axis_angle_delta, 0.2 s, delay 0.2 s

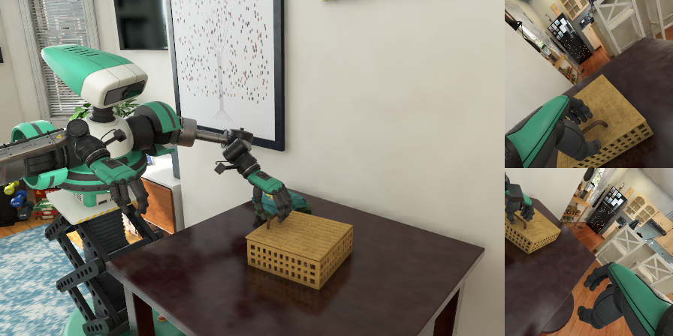R 470 -152 967, 17 2 -98, 97 17 17, 36, tips 15 21 124, 23 72 126, 7 73 125, -10 40 66, -21 39 59. L 611 202 856, 18 1 -98, -98 -10 -18, 42, tips 15 -19 125, 21 -76 125, 4 -76 125, -12 -78 122, -27 -79 109. Camera 1264 -603 1352, -63 71 -32, 75 66 -3

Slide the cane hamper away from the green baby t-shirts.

right position: 0.0 0.0 0.0; gripper: 3.6; thumb: 0.0 0.0 0.0; index: 0.0 0.1 -0.1; middle: 0.0 0.0 0.0; little: 0.0 0.0 -0.1
left position: 0.3 0.0 -0.2; rotation: 0.07 1.00 0.00 1.8; gripper: 4.5; thumb: 0.0 0.2 0.0; index: 0.0 -0.1 0.0; middle: 0.0 0.0 0.0; ring: 0.0 0.0 0.0; little: 0.0 0.0 0.0
